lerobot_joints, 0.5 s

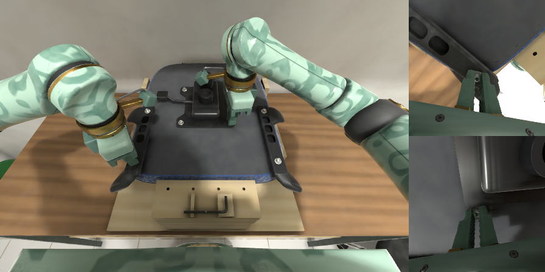R joints 73 21 -64 100 127 -143 -150, 455 -77 1019, 0 0 -100, 99 13 0, 9. L joints 75 46 -67 138 -144 134 157, 320 170 1036, 0 0 -100, -88 -48 0, 8. Torso joints 360. Base. Head 0 54. Camera 131 0 1387, 58 0 -81, 0 -100 0
{"right_j1.pos": 73.4, "right_j2.pos": 20.6, "right_j3.pos": -63.7, "right_j4.pos": 100.0, "right_j5.pos": 127.3, "right_j6.pos": -142.6, "right_j7.pos": -150.3, "right_grip.pos": 8, "left_j1.pos": 75.4, "left_j2.pos": 45.8, "left_j3.pos": -66.9, "left_j4.pos": 137.5, "left_j5.pos": -143.6, "left_j6.pos": 134.4, "left_j7.pos": 157.2, "left_grip.pos": 7, "t1.pos": 360.4, "forward.pos": 0.0, "left.pos": 0.0, "turn_left.pos": 0.0, "pan.pos": 0.1, "tilt.pos": 54.3}

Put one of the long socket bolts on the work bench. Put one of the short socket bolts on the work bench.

{"right_j1.pos": 75.2, "right_j2.pos": 21.5, "right_j3.pos": -66.6, "right_j4.pos": 100.2, "right_j5.pos": 126.0, "right_j6.pos": -138.7, "right_j7.pos": -140.4, "right_grip.pos": 21, "left_j1.pos": 77.2, "left_j2.pos": 46.3, "left_j3.pos": -68.9, "left_j4.pos": 137.4, "left_j5.pos": -141.3, "left_j6.pos": 131.8, "left_j7.pos": 147.5, "left_grip.pos": 21, "t1.pos": 360.5, "forward.pos": 0.1, "left.pos": -0.1, "turn_left.pos": 0.0, "pan.pos": 0.1, "tilt.pos": 54.3}
